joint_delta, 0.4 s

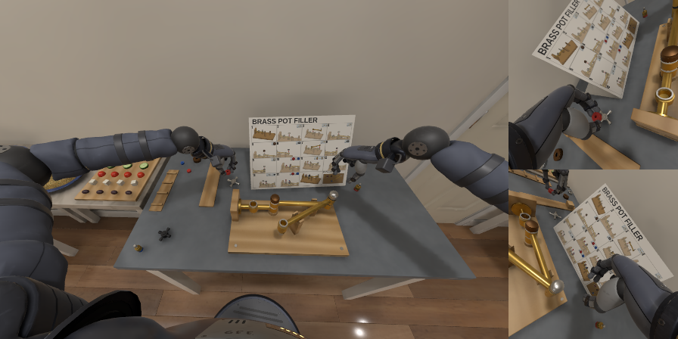R joints 74 61 -74 107 84 -57 -1, 540 -221 182, 0 0 -100, 71 70 0, 32, tips 15 23 124, 24 70 125, 6 70 125, -10 41 66, -21 39 60. L joints 84 57 -95 111 67 -48 28, 539 182 133, 0 0 -100, -83 56 0, 13, tips 15 -33 124, 24 -61 125, 6 -60 125, -10 -42 56, -22 -42 51. Torso joints 758. Base. Camera 129 13 609, 67 11 -74, 16 -99 0

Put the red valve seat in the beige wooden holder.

R499500499500499501500499t500500500i500500500m500500500r500499500l500500500 L498448495588475482518487t502486496i499507498m500507497r500500500l500500500 T501 B500500500
